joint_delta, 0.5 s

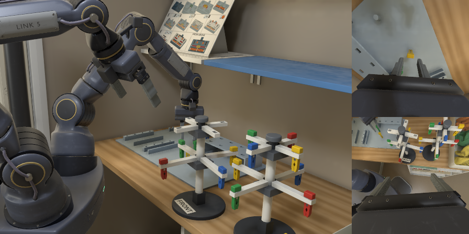R joints -26 -22 2 114 -5 66 -22, 308 -134 405, 38 41 -83, 73 -68 0, 110. L joints -9 37 -52 93 15 51 -131, 444 423 117, 0 0 -100, -100 -2 0, 37. Torso joints 583. Base. Camera 405 -973 597, -1 96 -28, 100 1 2

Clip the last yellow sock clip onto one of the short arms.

L545535544514515441464500 B500500500
